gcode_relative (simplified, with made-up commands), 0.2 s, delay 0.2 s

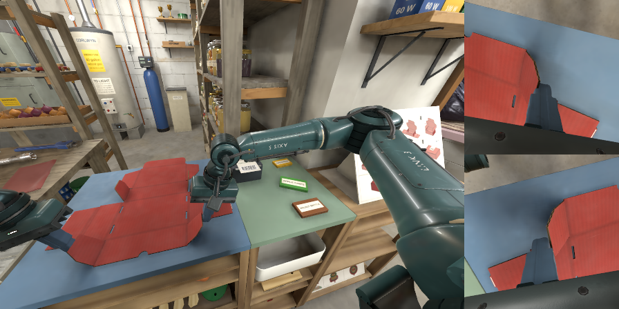R 399 -59 44, 3 27 -96, 9 96 27, 0. L 428 254 44, -1 -27 -96, 8 96 -27, 0. Base. Camera 112 -31 409, 81 -29 -51, -34 -94 0

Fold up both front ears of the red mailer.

T1 G91 G1 X2.0 Y18.6 Z0.7 A2.7 B0.0 C0.1 S0.5
T2 G91 G1 X-2.4 Y-20.1 Z-0.5 A-2.8 B0.2 C-0.1 S0.2
